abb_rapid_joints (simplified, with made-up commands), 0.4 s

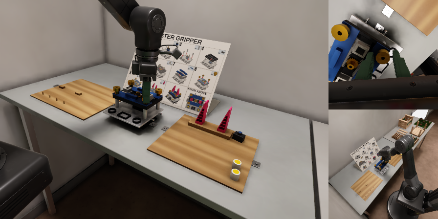R joints 24 38 93 0 49 40, 457 -249 111, -1 0 -100, -90 -44 0, 34. Torso joints 485. Base. Camera -116 -477 399, 85 24 -47, 31 -95 7
MoveAbsJ [24.1,38.0,93.0,0.0,49.2,39.7], v10, fine, tool0;
g_MoveTo 33.9;
Set_torso [485.2];
Set_base [0.0,0.0,0.0];

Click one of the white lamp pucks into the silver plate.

MoveAbsJ [24.1,37.9,92.8,-0.1,49.7,33.9], v10, fine, tool0;
g_MoveTo 37.9;
Set_base [0.1,0.1,0.0];
